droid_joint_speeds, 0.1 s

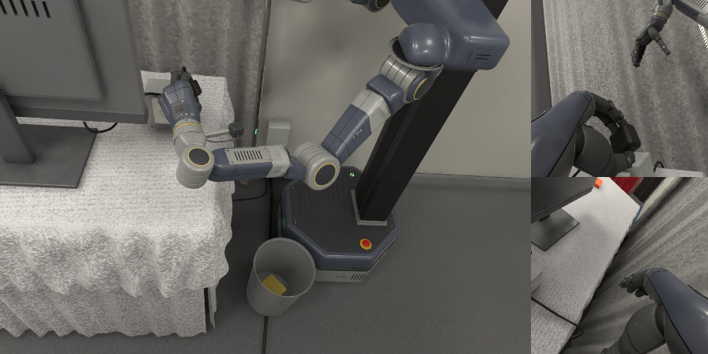R joints -30 107 18 46 -38 -112 2, 590 -47 1216, 0 0 -100, 100 0 0, 96, tips 15 -12 123, 21 106 124, 4 106 125, -13 107 122, -28 104 102. L joints 36 61 -19 46 115 -95 -51, 586 230 1018, -2 -89 -46, -45 42 -79, 30, tips 15 -24 124, 23 -69 125, 6 -68 126, -10 -43 56, -22 -42 51. Torso joints 469. Camera 479 971 1617, -8 -63 -77, -100 2 10

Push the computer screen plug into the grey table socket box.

[0.01, 0.00, 0.00, 0.00, 0.00, 0.00, 0.00, 0.00, 0.000, 0.000, 0.000, 0.000, 0.000, 0.000, 0.000, 0.000, 0.000, 0.000, 0.000, 0.000, 0.000, 0.000, 0.000, 0.23, -0.36, -0.03, 0.45, -0.19, 0.36, 0.71, 0.85, 0.000, 0.000, 0.000, 0.000, 0.000, 0.000, 0.007, -0.011, 0.001, 0.000, 0.000, 0.000, 0.000, 0.000, 0.000, 0.000]
